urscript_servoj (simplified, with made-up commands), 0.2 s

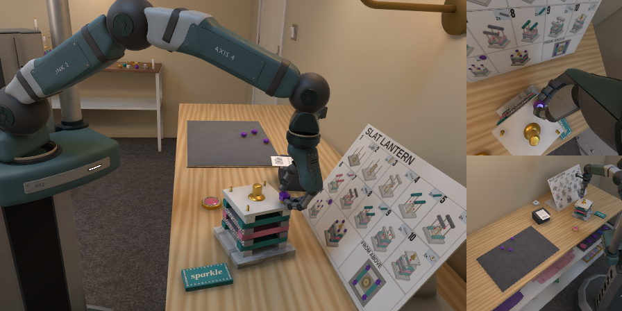R joints -28 48 64 67 42, 577 317 159, -59 14 -80, 78 -19 -60, 17, tips 14 31 125, 21 62 125, 4 62 126. Torso joints 615. Base. Camera 918 -321 545, -57 72 -39, 77 63 5
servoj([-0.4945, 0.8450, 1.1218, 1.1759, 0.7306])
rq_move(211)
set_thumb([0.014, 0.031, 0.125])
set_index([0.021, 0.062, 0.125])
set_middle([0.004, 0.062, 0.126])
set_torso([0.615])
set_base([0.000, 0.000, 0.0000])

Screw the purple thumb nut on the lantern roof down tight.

servoj([-0.4856, 0.7760, 1.2526, 1.1144, 1.2189])
rq_move(251)
set_thumb([0.016, 0.037, 0.123])
set_index([0.021, 0.059, 0.124])
set_middle([0.004, 0.060, 0.124])
set_base([0.000, 0.000, -0.0001])
